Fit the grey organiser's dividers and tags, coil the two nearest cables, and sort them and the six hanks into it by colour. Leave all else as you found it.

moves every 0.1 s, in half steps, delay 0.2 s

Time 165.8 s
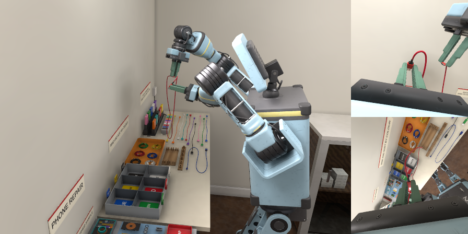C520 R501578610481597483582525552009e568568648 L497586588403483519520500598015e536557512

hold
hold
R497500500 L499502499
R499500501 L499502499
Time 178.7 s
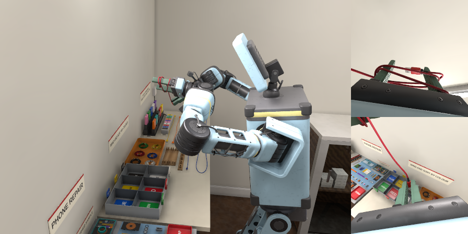C520 R501606590419551470451471582009e575596676 L481574554404491526481453414074e517597467

R502482489486488495500 L500500500560506481500e492528509
R500482482486490495500 L500502500559506483500
R499482477487490494500 L500502500560506481500
R497484476487488494500 L497504500560506481500
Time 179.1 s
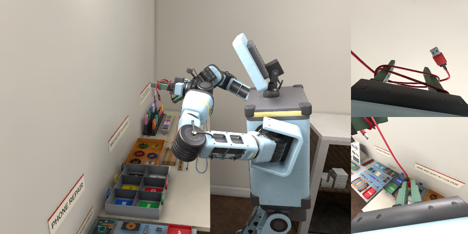C520 R502602588424549458444482581009e576597677 L481574554404493527473498404074e515603469

R496480475487488494500 L497502500560506481500e491530513
R494482473487488494500 L499502501560504481500
R494482471487490494500 L500502500558504480500e495522514
R496480469487490494500 L500498500560504481500e498514509
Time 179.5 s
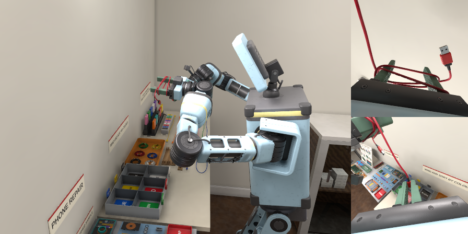C520 R501599582431549447436492577009e573598675 L481575554404495528473544414074e513611473

R495488476491490495500 L500500500546504485500
R495498490 L499504501521502492500
R499496499 L500498500
hold
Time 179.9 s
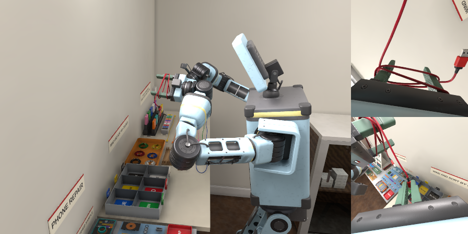C520 R500596578436547439431500573009e571599673 L481575554404497529477571433075e512614474

L501500499500500500500
L500500500
R500502500499500499500
R500502503
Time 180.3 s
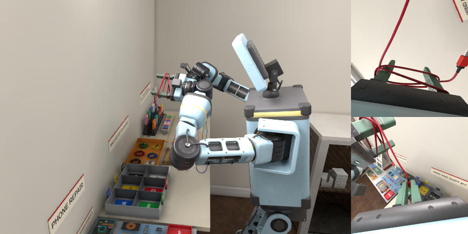C520 R500596578436547440431499573009e571599673 L481575554404497529477571433075e512613474

hold
hold
hold
hold
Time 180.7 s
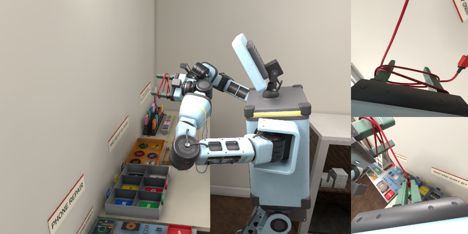C520 R500596578436547439431500573009e571599673 L481575554404497529477571433075e512613474

hold
hold
hold
hold
